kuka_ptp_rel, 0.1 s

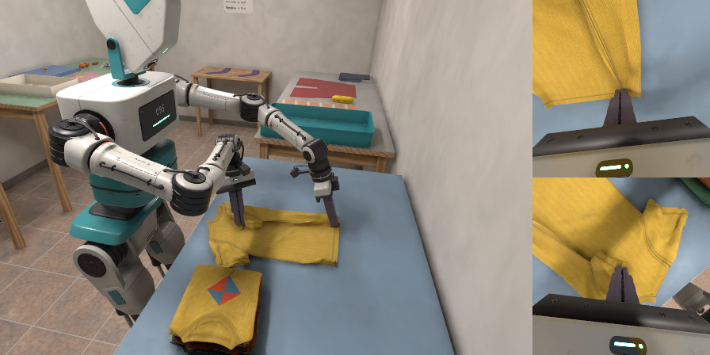R joints 77 8 -92 104 67 -98 147, 382 1 27, 17 -13 -98, -78 -62 -5, 3. L joints 84 6 -100 46 80 -64 -136, 682 80 25, 33 0 -94, 0 100 0, 2. Torso joints 358. Base. Camera 639 -863 691, -17 86 -49, 98 21 3

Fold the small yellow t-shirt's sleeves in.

R: PTP_REL {A1 -0.05, A2 0.47, A3 -0.08, A4 0.59, A5 -0.20, A6 0.09, A7 0.00}
R: GRIP(17.8)
L: PTP_REL {A1 0.02, A2 -0.23, A3 0.04, A4 -0.04, A5 -0.05, A6 -0.13, A7 0.26}
L: GRIP(17.3)
